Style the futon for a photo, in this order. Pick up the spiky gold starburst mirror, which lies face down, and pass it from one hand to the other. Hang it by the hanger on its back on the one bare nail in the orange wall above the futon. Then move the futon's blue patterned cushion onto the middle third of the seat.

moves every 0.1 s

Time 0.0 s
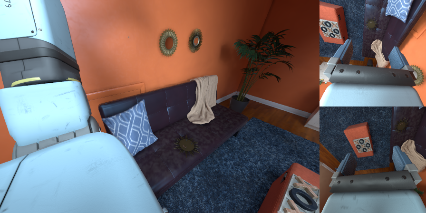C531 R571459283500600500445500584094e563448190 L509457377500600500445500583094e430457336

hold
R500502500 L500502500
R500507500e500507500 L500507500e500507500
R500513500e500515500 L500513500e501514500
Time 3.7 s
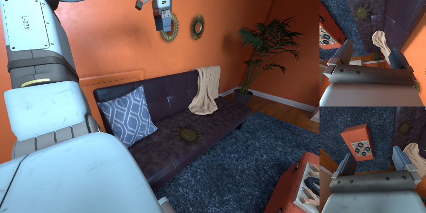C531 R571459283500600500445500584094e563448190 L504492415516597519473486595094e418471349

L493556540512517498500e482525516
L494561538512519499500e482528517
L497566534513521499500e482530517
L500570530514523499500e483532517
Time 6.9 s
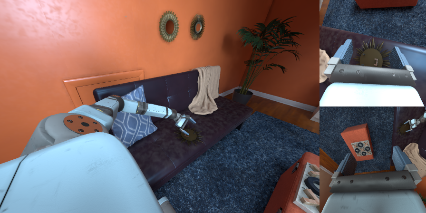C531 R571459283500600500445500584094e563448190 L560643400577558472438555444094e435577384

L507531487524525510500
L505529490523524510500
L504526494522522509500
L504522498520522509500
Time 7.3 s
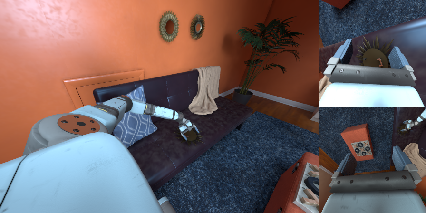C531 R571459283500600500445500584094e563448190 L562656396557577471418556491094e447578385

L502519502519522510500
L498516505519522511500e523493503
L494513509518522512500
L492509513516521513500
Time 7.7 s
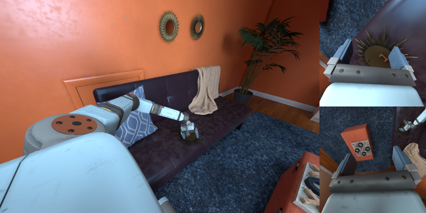C531 R571459283500600500445500584094e563448190 L560662399533592480414539534094e457576386

L491506516514520514500
L491502517513518514500
L492499516511516512500
L493498515509513511500
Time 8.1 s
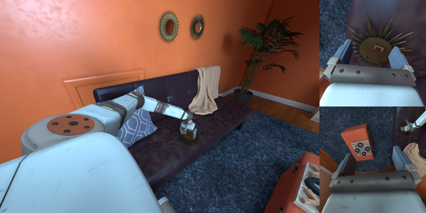C531 R571459283500600500445500584094e563448190 L557663407511599491422514561094e464573386

L494498513508510509500
L496497510506508507500
L497497507504506505500
L498498505503503503500
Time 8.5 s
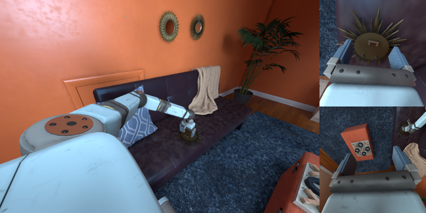C531 R571459283500600500445500584094e563448190 L555662411501600499429501570094e468571386

hold
hold
L503511504500500501463
L506521509
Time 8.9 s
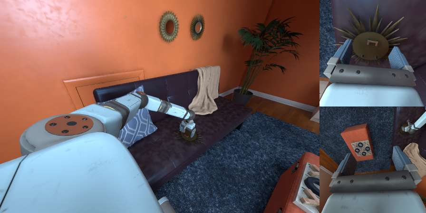C531 R571459283500600500445500584094e563448190 L556665412499600500429500570083e470572386

L506523509
L505521507
L504516504
L502514502
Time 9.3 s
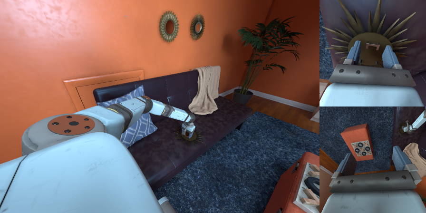C531 R571459283500600500445500584094e563448190 L558673415499600500429500570057e476578383

L501512502
L500511501
L500507499
hold
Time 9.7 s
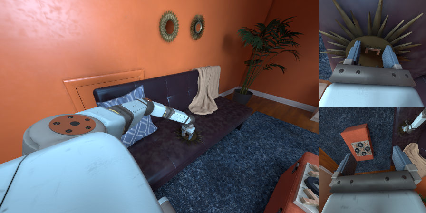C531 R571459283500600500445500584094e563448190 L558677415499600500429500570057e478581382

hold
L500500500500500500460
L500500500500500500460
L500500500500500500460
L500500501500500500460
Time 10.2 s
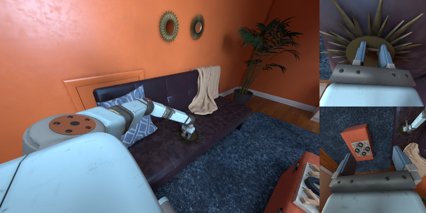C531 R571459283500600500445500584094e563448190 L558677415499600500429500570033e478581382

L500500501500500500466
hold
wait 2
R499523506504501502460e519504492 L488500486
R499546512508501504460e537510486 L477500472
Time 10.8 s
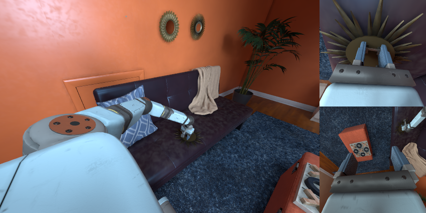C531 R570466285498600504446496584077e566448188 L554677411499600500429499570033e476580382

R500553513510501505462e539512486 L473500468
R498552514510501505500e530510488 L474500468
R497551514510502505500e523509491 L473500468
R498552514510502506500e521509493 L473500467
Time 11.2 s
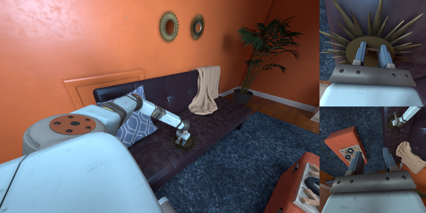C531 R570489291491598519449479583050e580453183 L542677397499600500429499570033e462576386

R499552514511501506500e520510495 L474499468
R499552514511501505500e520511498 L474499468
R499551514511502505500e520512500 L473499468
R499551514511502506500e519513503 L474500469500500500500
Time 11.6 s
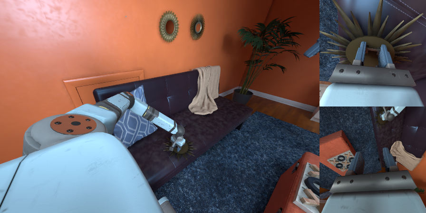C531 R569512298484592535453462579050e588458183 L531677383499600500429500570033e450573387

R500552513511502506500e519514505 L477500472501500501500
R501552513511502505500e519515508 L480500476
R501551514511501505500e519516511 L484500480502500501500
R501552514512501506500e519518514 L486500482503500502500
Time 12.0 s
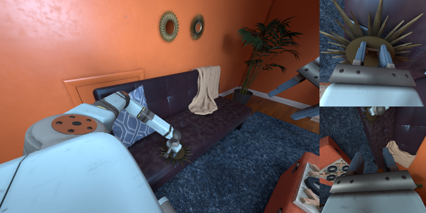C531 R569535304477584550458446573050e597464186 L522677373498600503429496570033e444572387

R501552513512502506500 L486501483503500502500
R501552513512502506500 L486501484502500501520
R502551513512502506500 L492500490501500501500
R503551512512502506500 L498498497
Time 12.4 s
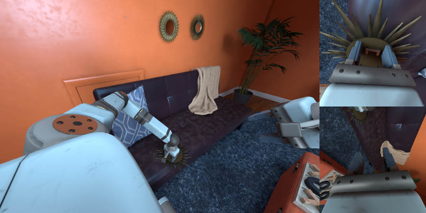C531 R570557310472571565466430562050e605474194 L518677368495600506429493570053e442572386

R503551511512502506500 L500489500
R503552511512502506500 L499478501
R504551511512502506500 L497469504e488482502
R505551510513502506500 L495465509
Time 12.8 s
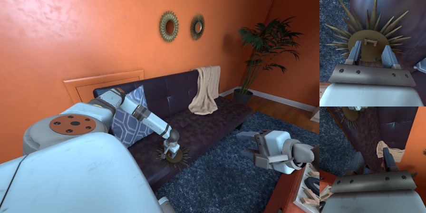C531 R571580315468555577475417549050e615491204 L517667369496600506429493570053e438568387

R505551509513502506500e529563513 L493463512
R506551508513502506500 L492462513500500500500
R507552507513502506500 L491462513
R507551506513502506500 L492465512
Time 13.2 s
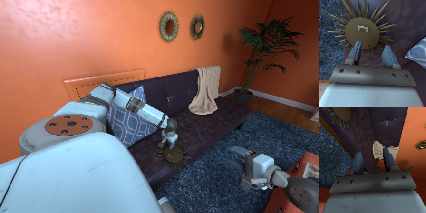C531 R573603318466535587484407532050e627523207 L513650375496600506429493570053e428559386

R506551505512502507500 L495478508
R504552505512502506500e506585491
R500552506511502505500
R494551507509502505500
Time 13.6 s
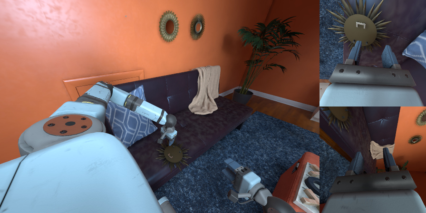C531 R574622320466519592492402517050e631559204 L512646376496600506429493570053e425557385

R490551507507501504500 L500500500
R486550509506501503500e480545516
R482548510504501502500
R478547511502501501500
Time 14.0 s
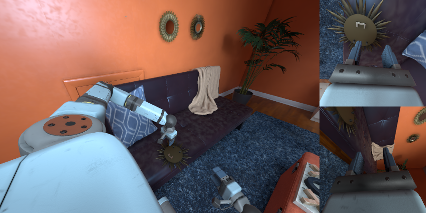C531 R567647325466508594497400507050e622581210 L512646376496600506429493570053e425557385

R475546512
R472544512
R471543512500500500500e467531521
R471543513e464530522
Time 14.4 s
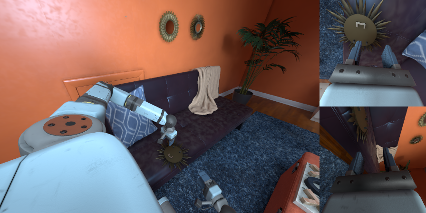C531 R555667331466507594498400506050e609597219 L512646376496600506429493570053e425557385

R471543513e461532518
R473540511e461535509
R483525506e474524502
R495509502
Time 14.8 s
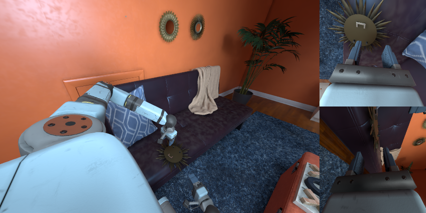C531 R545680335466507594498400506050e593610224 L512646376496600506429493570053e425557385

hold
hold
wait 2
R496500509 L499485498494496497490
R491501517e484507509 L498471497487493494500
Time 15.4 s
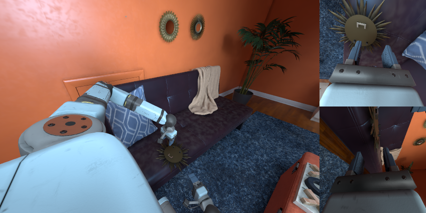C531 R545680336467507594498400507050e592610225 L512644375497600502427497568050e423556385

R489501520e480510508 L498464497485492493500
R490503520 L499463497484491493500
R490502520 L499462497484491493500
R490501520e477504512 L499461498485492493500
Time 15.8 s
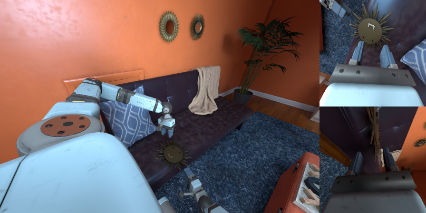C531 R540681345466507594498400506050e583613231 L511627374509597479420520556043e412551381

R490502520e475507510 L500459499485492493500
R490502519e475507510 L501456500484491493500
R494501511500501500500 L501455501484491493500
R499500503500501500460 L502454503484492493500
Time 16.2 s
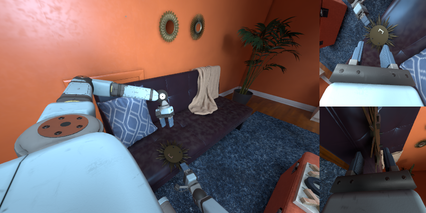C531 R537682353467507594498400506050e573615235 L512608374523588459417540538043e404548377

R501500500500500500460 L502453505485492493500
R500501500500500500460 L502455505486492494500
R500500500500500500478 L501472503491495496500
L500492501
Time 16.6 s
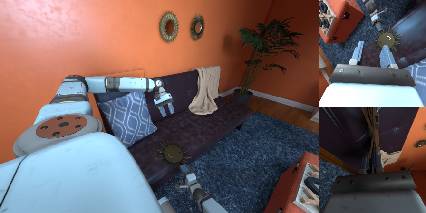C531 R537681353467506594498400505008e573615235 L512590376535577446418553521043e400546375

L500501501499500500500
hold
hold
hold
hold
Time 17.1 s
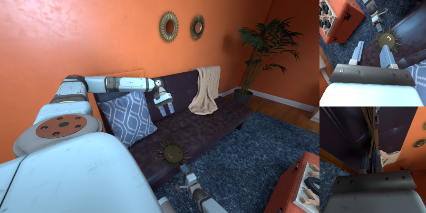C531 R537681353467504594498400504008e573615235 L512590376535576446418553520043e400546375

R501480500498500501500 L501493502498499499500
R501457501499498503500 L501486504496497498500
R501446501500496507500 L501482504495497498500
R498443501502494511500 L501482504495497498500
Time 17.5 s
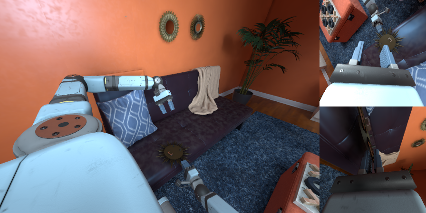C531 R537666353464502593504400504010e585610232 L512585377539573443418555515043e399546374

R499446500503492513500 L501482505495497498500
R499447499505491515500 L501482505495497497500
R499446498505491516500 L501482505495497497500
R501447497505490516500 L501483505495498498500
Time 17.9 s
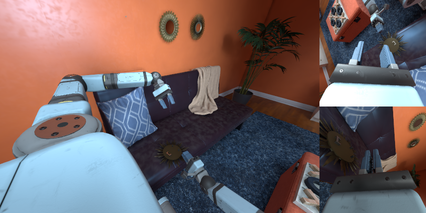C531 R536642353454488588525403500000e595599233 L513577379544567440420559507043e398545374

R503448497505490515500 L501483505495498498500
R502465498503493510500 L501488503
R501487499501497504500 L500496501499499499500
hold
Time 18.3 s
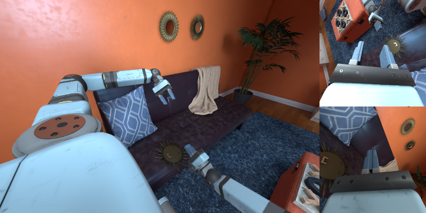C531 R537627352448477582539408500000e600590234 L513572381547563438421561502043e398545374

hold
hold
R502513494499503494540 L500500500
R503525488498507487540
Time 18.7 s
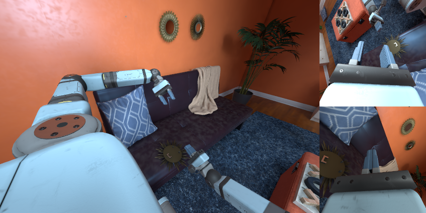C531 R538629351449479583536407499002e601592233 L513572381547563438421561502043e398545374

R505530485498509485540
R505529485498508485527
R506532485498508485500
R507537485498508486500
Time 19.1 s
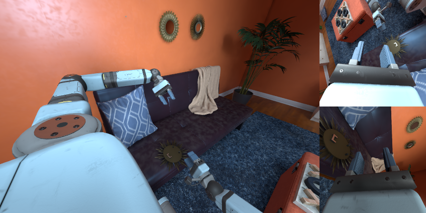C531 R540643344457493590514401499051e602602223 L513572381547563438421561502043e398545374

R506543488498506489500
R504547492499505492500
R501549496499503495500
R500550499
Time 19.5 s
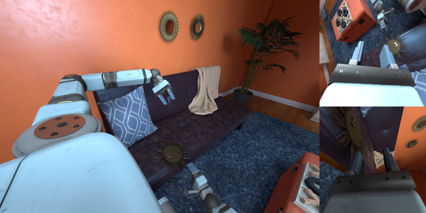C531 R542660340463500593501400500051e596612219 L513572381547563438421561502043e398545374

R500549501500500499500
R499545501
R499527501
hold
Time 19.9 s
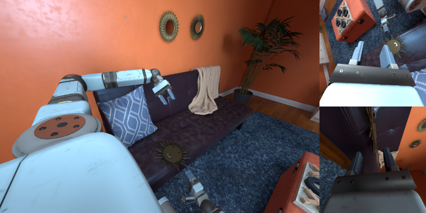C531 R541681340463500593500400500051e584617225 L513572381547563438421561502043e398545374

R500500500
R500500500
R499500502500500500510
R493498508499499500500
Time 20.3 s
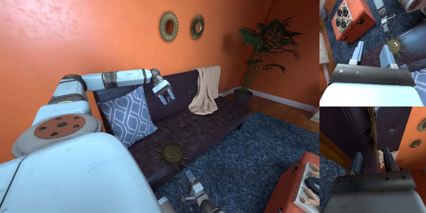C531 R541681341463500593500400500054e584617225 L513572381547563438421561502043e398545374

R486497513
R483496516499499500500
R483496516499498500500
R483496517499498499500
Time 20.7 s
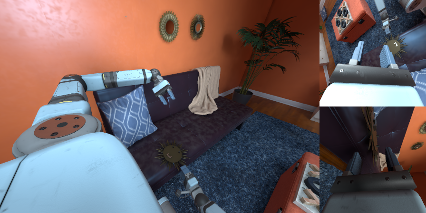C531 R534679347461502592500400502061e578616231 L513572381547563438421561502043e398545374

R485497516499498499500
R490498509
hold
hold
